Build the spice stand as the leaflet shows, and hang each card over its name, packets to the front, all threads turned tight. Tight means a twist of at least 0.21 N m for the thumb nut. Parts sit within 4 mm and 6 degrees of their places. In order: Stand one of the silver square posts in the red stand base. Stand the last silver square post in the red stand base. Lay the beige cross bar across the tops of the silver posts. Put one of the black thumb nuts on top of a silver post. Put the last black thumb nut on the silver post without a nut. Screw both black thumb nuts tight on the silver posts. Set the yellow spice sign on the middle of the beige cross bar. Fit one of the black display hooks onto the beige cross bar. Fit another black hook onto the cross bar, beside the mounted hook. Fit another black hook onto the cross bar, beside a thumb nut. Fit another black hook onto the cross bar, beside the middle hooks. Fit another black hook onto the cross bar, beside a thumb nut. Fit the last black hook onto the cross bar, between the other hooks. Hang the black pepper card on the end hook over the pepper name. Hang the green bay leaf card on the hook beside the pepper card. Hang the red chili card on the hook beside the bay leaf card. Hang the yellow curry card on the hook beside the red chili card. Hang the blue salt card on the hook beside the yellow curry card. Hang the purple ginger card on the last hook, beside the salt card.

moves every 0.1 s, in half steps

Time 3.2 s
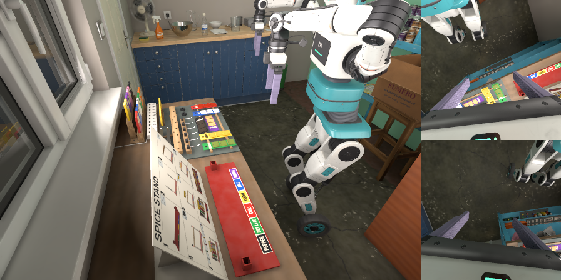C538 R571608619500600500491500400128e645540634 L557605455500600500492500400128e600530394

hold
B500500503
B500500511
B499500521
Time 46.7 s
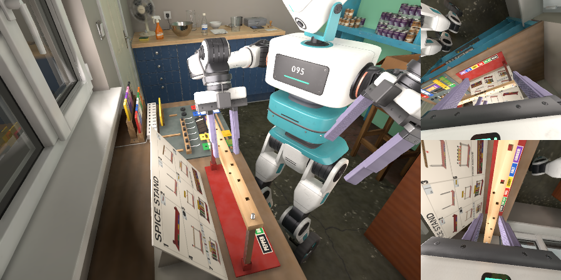C538 R505602365508592462598500521046e486572457 L565585338458591506487500401128e650572324

R444466611522496511500e476464551
R447488622526496512500e474450574
R449504629530496513500e478444583
R451516631530494513500e485442587
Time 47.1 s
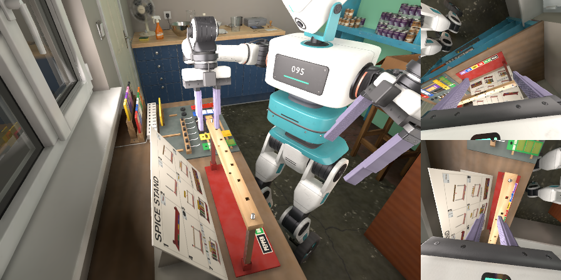C538 R493598391500598479597505524038e481562473 L564585338458591506487500401128e650572324

R451524630530494511500e491450587
R453528630530496511500e497458580
R458532629532494512500e501468575
R460536628530494511500e504476572
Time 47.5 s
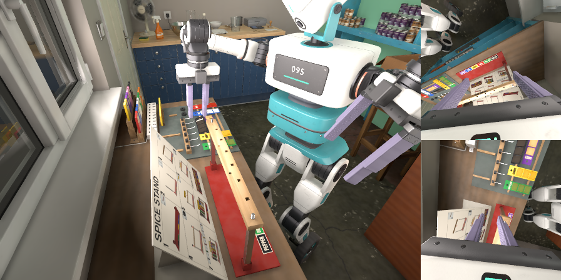C538 R484603416493600497595508529038e479553491 L564585338458591506487500401128e650572324

R461540626530496511500e508478571
R461540624531496509500e511480568
R461542624529496509500e510494565
R462544622529496508500e510500564
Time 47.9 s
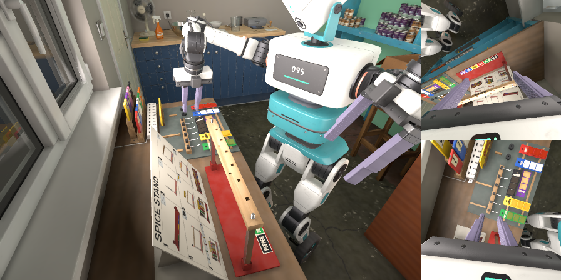C538 R474612446484596521593508535038e481550507 L564585338458591506487500401128e650572324

R464546623529496509500e512506560
R467548619527496508500e512518560
R467550619527496508500e511530562
R467552618527496508500
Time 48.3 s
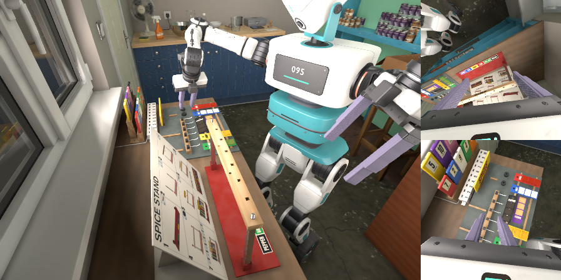C538 R468622470478590537592506539038e484554521 L564585338458591506487500401128e650572324

R470554616525496507500
R472556615523496507500
R474560615523496507500
R475564612521498506500
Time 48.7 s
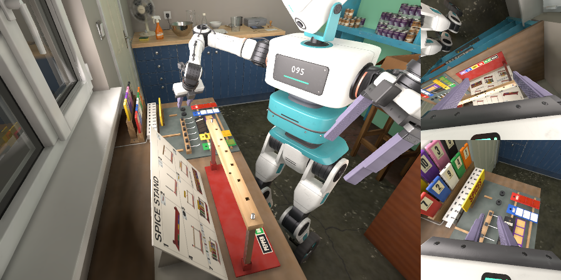C538 R461634496473581552590503542038e488564535 L564585338458591506487500401128e650572324

R477566608517498505500
R480568603515498505500e538550555 Le501500498
R484572597512498503500e536544548
R488566576508498502500e528530533
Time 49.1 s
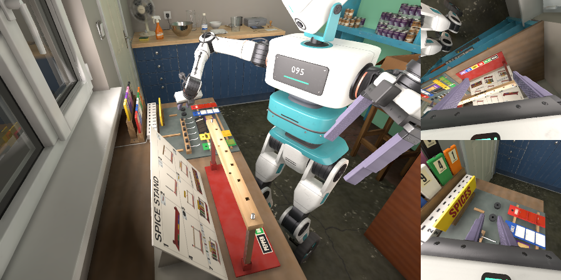C538 R457651522470572562590500544038e496574547 L564585338458591506487500401128e650572324

R491554543e511516512
R497536518502500501500e498508499 Le499502498
hold
hold
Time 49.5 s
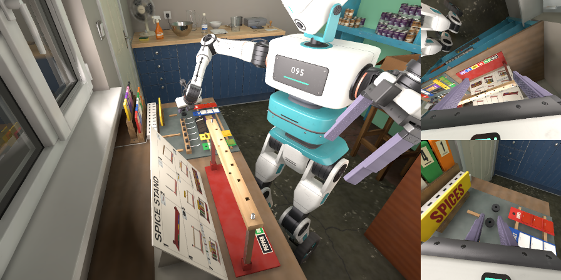C538 R456659528469571564590499544038e497576548 L564585338458591506487500401128e650572324

hold
hold
R500514500
R500528500
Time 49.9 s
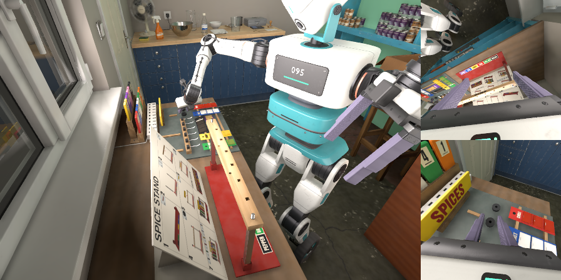C538 R456660528469571563590500544038e497576548 L564585338458591506487500401128e650572324

R498528499
R498522499499500502500e497510495 Le501500498
hold
R502504501
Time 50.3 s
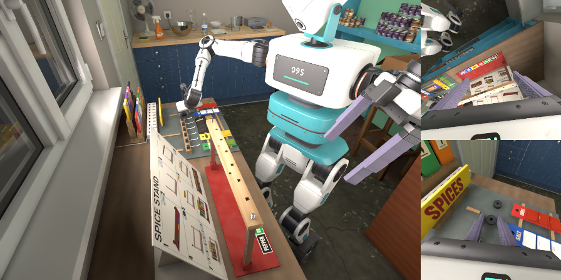C538 R455665527468571563590500544037e496578546 L564585338458591506487500401128e650572324

hold
R500502500500500500462
hold
hold
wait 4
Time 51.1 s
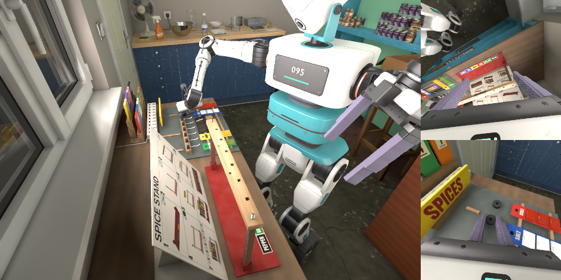C538 R456665528468570564590500544028e496578546 L565585338458591506487500401128e650572324

hold
R500476494498498499500
R499450483497492495500
R503438449494480486500
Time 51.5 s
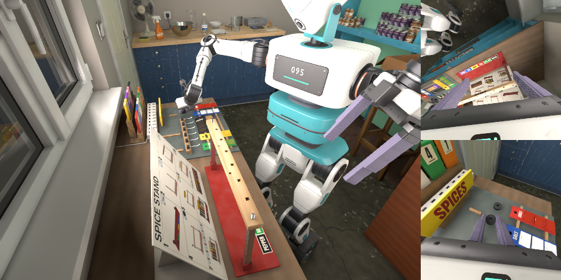C538 R456658525468573561587498548028e497577548 L564585338458591506487500401128e650572324

R507438414492470479500
R508438394490462476500
R509438386489458474500
R512438383488458476500
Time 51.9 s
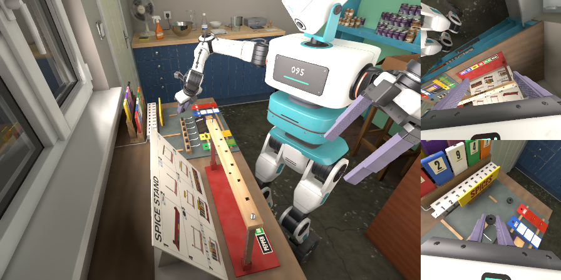C538 R457646504466582547571490569028e494574544 L564585338458591506487500401128e650572324

R516438382488458478500
R519442380489456480500
R521444379489454482500e469466449
R521446379488456484500e471464443
